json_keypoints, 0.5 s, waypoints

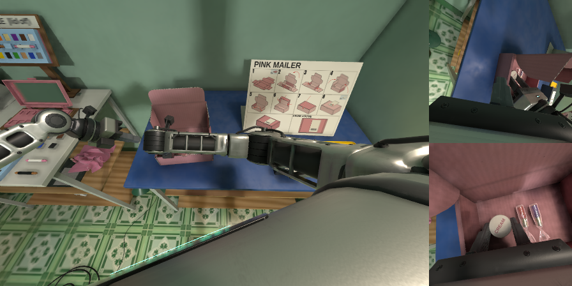R 473 27 811, 47 -12 -87, -25 -97 1, 42. L 498 148 890, 15 -60 -78, -20 -79 57, 0. Base. Head -19 55. Camera 108 -24 1313, 54 -19 -82, -33 -94 0
{"right": {"points": [416.4, 42.2, 916.3, 480.3, 57.4, 811.1, 465.0, -2.9, 811.5]}, "left": {"points": [480.1, 220.1, 983.9, 495.9, 139.6, 895.7, 499.9, 155.5, 884.2]}, "base": [0.0, 0.0, 0.000], "head": [-0.333, 0.960]}

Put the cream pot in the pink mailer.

{"right": {"points": [416.8, 42.7, 906.4, 482.3, 64.1, 801.0, 463.0, -9.6, 801.6]}, "left": {"points": [480.7, 219.8, 983.9, 496.5, 139.3, 895.7, 500.5, 155.2, 884.2]}, "base": [0.1, 0.0, 0.000], "head": [-0.332, 0.959]}
